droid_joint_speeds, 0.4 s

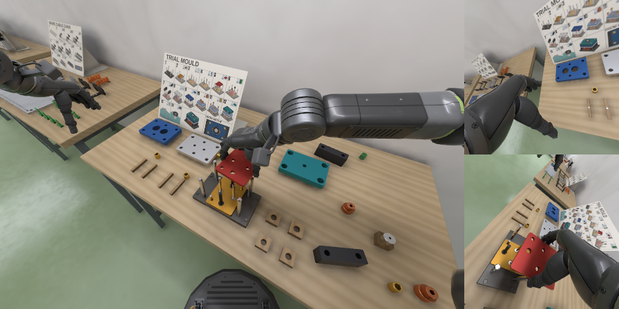R joints 106 40 -98 124 77 -53 37, 385 -21 162, 1 2 -100, 58 81 2, 88, tips 15 -4 125, 23 99 125, 6 99 125, -9 40 59, -24 57 96. L joints 87 72 -65 92 77 -76 19, 518 440 224, 0 0 -100, -100 -1 0, 96, tips 15 12 123, 21 -106 124, 4 -106 125, -13 -107 122, -28 -104 102. Torso joints 298. Base. Head 0 46. Camera 90 2 528, 67 0 -74, 0 -100 0

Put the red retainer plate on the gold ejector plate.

[-0.19, -0.21, -0.08, 0.01, -0.32, 0.09, 0.13, 0.24, 0.000, 0.000, 0.000, 0.000, 0.000, 0.000, 0.000, 0.000, 0.000, 0.000, 0.000, 0.000, 0.000, 0.000, 0.000, 0.00, 0.00, 0.00, 0.01, 0.00, -0.01, 0.01, 0.00, 0.000, 0.000, 0.000, 0.000, 0.000, 0.000, 0.000, 0.000, 0.000, 0.000, 0.000, 0.000, 0.000, 0.000, 0.000, 0.000, 0.000, 0.000, 0.000, 0.00, 0.00]
